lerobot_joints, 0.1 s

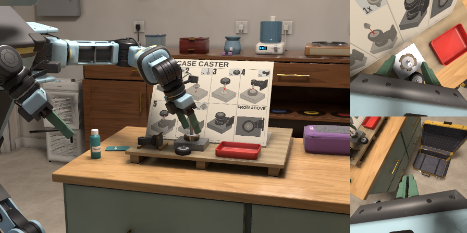R joints 151 36 -115 122 -106 40 48, 515 -38 872, 41 49 -77, 76 -65 0, 4. L joints 116 73 -87 107 61 -87 96, 524 495 770, 21 36 -91, 87 -48 1, 68. Torso joints 274. Base. Camera 1309 -791 1154, -54 81 -23, 84 55 -1
{"right_j1.pos": 150.9, "right_j2.pos": 35.7, "right_j3.pos": -114.7, "right_j4.pos": 122.3, "right_j5.pos": -106.4, "right_j6.pos": 40.2, "right_j7.pos": 47.7, "right_grip.pos": 4, "left_j1.pos": 115.7, "left_j2.pos": 73.3, "left_j3.pos": -87.4, "left_j4.pos": 106.5, "left_j5.pos": 60.7, "left_j6.pos": -86.6, "left_j7.pos": 96.4, "left_grip.pos": 62, "t1.pos": 274.0, "forward.pos": 0.0, "left.pos": 0.0, "turn_left.pos": 0.0}

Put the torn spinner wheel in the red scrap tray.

{"right_j1.pos": 150.9, "right_j2.pos": 35.6, "right_j3.pos": -114.7, "right_j4.pos": 122.3, "right_j5.pos": -106.4, "right_j6.pos": 40.2, "right_j7.pos": 47.7, "right_grip.pos": 0, "left_j1.pos": 114.2, "left_j2.pos": 72.6, "left_j3.pos": -87.8, "left_j4.pos": 105.9, "left_j5.pos": 59.7, "left_j6.pos": -85.5, "left_j7.pos": 97.7, "left_grip.pos": 62, "t1.pos": 274.0, "forward.pos": 0.0, "left.pos": 0.0, "turn_left.pos": 0.0}
